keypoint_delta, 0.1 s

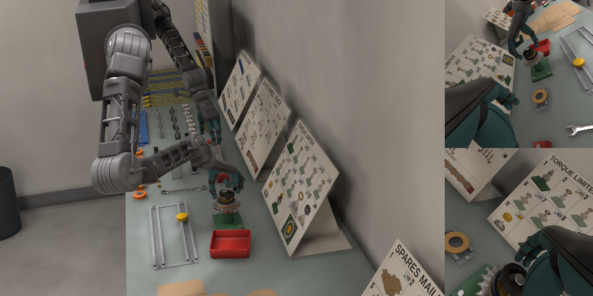R -66 903 1636, 0 100 0, 90 0 44, 62, tips 15 8 124, 23 85 125, 6 85 125, -10 40 66. L -121 842 1956, 1 100 0, -48 1 88, 96, tips 15 12 123, 23 -106 124, 6 -106 125, -10 -40 66. Camera 1024, -4 41 91, 100 9 0

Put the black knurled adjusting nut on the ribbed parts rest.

R499501500498501534506500463t500500500i500500500m500500500r500500500 L500500500t500500500i500500500r500500500
